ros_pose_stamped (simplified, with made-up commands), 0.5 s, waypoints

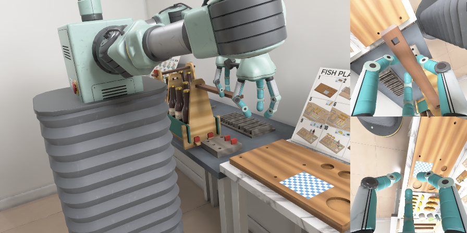R 328 -358 295, 7 3 -100, 94 -35 6, 38, tips 0 -27 147, 23 13 146, -23 14 147. L 438 -78 276, -7 1 -100, -100 0 7, 37, tips 0 26 151, 23 -14 147, -22 -14 147. Base. Camera -157 -912 538, 39 87 -31, 89 -44 -11
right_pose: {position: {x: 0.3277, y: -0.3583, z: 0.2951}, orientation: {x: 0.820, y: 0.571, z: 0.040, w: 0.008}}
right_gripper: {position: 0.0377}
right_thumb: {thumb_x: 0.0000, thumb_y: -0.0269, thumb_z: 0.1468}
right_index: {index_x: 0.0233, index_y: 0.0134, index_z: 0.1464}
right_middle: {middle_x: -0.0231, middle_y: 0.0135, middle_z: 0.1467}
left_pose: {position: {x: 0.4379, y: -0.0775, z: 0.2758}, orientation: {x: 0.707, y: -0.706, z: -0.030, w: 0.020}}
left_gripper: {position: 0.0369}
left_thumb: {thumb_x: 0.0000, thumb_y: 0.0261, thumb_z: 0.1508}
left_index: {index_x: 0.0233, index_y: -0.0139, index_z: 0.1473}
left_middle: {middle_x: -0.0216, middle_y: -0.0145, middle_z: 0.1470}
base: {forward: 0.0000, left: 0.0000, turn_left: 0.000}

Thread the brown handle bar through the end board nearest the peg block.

right_pose: {position: {x: 0.3280, y: -0.3586, z: 0.2949}, orientation: {x: 0.820, y: 0.571, z: 0.039, w: 0.008}}
right_gripper: {position: 0.0380}
right_thumb: {thumb_x: 0.0000, thumb_y: -0.0268, thumb_z: 0.1468}
right_index: {index_x: 0.0235, index_y: 0.0139, index_z: 0.1464}
right_middle: {middle_x: -0.0232, middle_y: 0.0135, middle_z: 0.1467}
left_pose: {position: {x: 0.4385, y: -0.0334, z: 0.2761}, orientation: {x: 0.707, y: -0.706, z: -0.033, w: 0.024}}
left_gripper: {position: 0.0219}
left_thumb: {thumb_x: 0.0000, thumb_y: 0.0097, thumb_z: 0.1450}
left_index: {index_x: 0.0172, index_y: -0.0015, index_z: 0.1434}
left_middle: {middle_x: -0.0167, middle_y: -0.0030, middle_z: 0.1434}
base: {forward: -0.0001, left: -0.0001, turn_left: 0.000}
